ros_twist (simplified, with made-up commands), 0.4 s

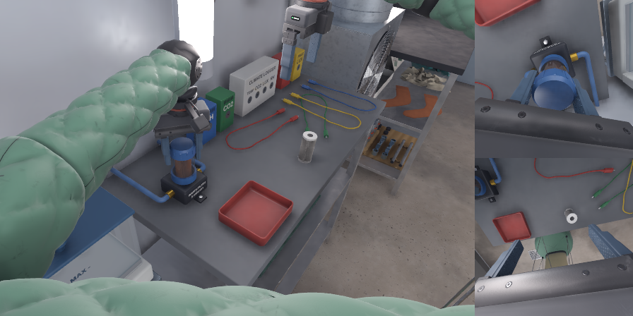R 625 -145 279, 0 0 -100, 0 -100 0, 110. L 756 90 104, 0 0 -100, 56 83 0, 55. Base. Camera 355 485 562, 42 -65 -64, -81 -58 6

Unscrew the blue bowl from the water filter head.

right_twist: {linear: {x: 0.000, y: 0.000, z: 0.000}, angular: {x: 0.00, y: 0.00, z: 0.00}}
right_gripper: {position: 0.110}
left_twist: {linear: {x: 0.000, y: -0.001, z: 0.007}, angular: {x: 0.00, y: 0.00, z: 0.67}}
left_gripper: {position: 0.044}
cmd_vel: {linear: {x: 0.000, y: 0.000}, angular: {z: 0.000}}
